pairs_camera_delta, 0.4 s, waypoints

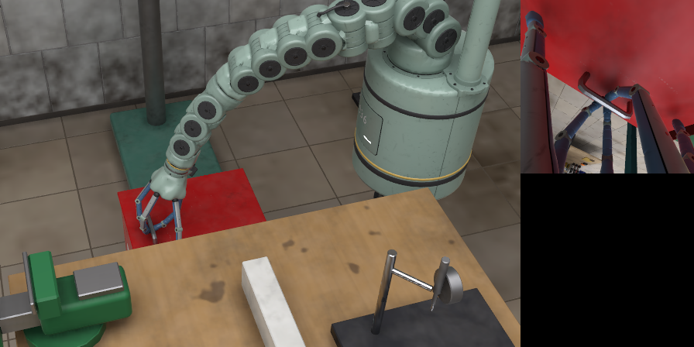R -278 140 2044, -39 75 53, 2 59 -81, 173, tips 0 -141 170, 3 -1 189, 76 105 176, -4 6 190, -7 -2 190. Camera 2092, 3 -73 -68

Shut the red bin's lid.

position x=-1 y=+0 z=+0 grip=+5 thumb thumb_x=+0 thumb_y=+2 thumb_z=+1 index index_x=+13 index_y=-4 index_z=+2 middle middle_x=+0 middle_y=+0 middle_z=+0 ring ring_x=-7 ring_y=+9 ring_z=+0 little little_x=-11 little_y=-3 little_z=+0
